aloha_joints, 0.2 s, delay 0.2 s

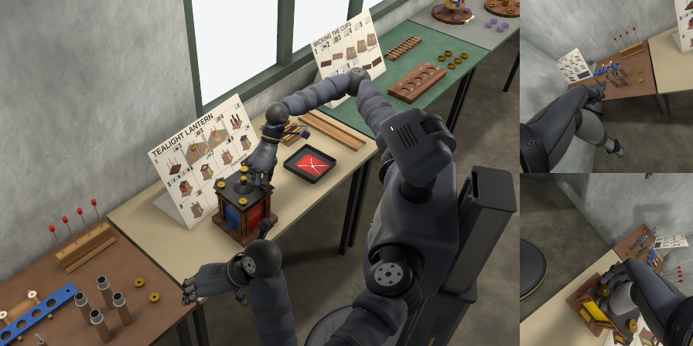R joints 104 60 -101 112 116 -57 -34, 461 -171 189, 0 -1 -100, 19 98 -1, 27, tips 14 26 125, 23 68 126, 7 68 125, -10 40 66, -21 39 59. L joints 67 64 -18 119 76 -113 38, 442 343 348, 0 0 -100, -100 0 0, 96, tips 15 12 123, 21 -106 124, 4 -106 125, -13 -107 122, -28 -104 102. Torso joints 607. Base. Camera 205 870 1287, 18 -69 -70, -97 -26 0
[1.171, 1.111, -0.318, 2.085, 1.331, -1.974, 0.658, 1.00, 0.015, 0.012, 0.123, 0.021, -0.106, 0.124, 0.004, -0.106, 0.125, -0.013, -0.107, 0.122, -0.028, -0.104, 0.102, 1.818, 1.054, -1.754, 1.957, 2.030, -1.003, -0.586, 0.28, 0.014, 0.026, 0.125, 0.023, 0.068, 0.126, 0.007, 0.068, 0.125, -0.010, 0.040, 0.066, -0.021, 0.039, 0.059, 0.607, 0.000, 0.000, 0.000]

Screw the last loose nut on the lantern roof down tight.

[1.171, 1.112, -0.317, 2.087, 1.332, -1.975, 0.660, 1.00, 0.015, 0.012, 0.123, 0.021, -0.106, 0.124, 0.004, -0.106, 0.125, -0.013, -0.107, 0.122, -0.028, -0.104, 0.102, 1.687, 0.908, -1.615, 1.724, 2.244, -1.346, -1.196, 0.28, 0.015, 0.025, 0.125, 0.023, 0.068, 0.126, 0.007, 0.068, 0.125, -0.010, 0.040, 0.065, -0.021, 0.039, 0.060, 0.607, 0.000, 0.000, 0.000]
